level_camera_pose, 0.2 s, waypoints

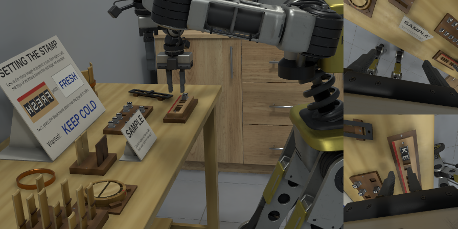R -18 573 1824, 0 100 0, 97 0 -24, 29. L -76 369 1442, 0 100 0, -5 0 100, 110. Base. Camera 1427, -2 34 94, 100 6 0
R496643706500600500597500476029 L481592610500600500495500600110 B500500500

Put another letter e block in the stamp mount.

R479642692500600500597500476029 B499500500
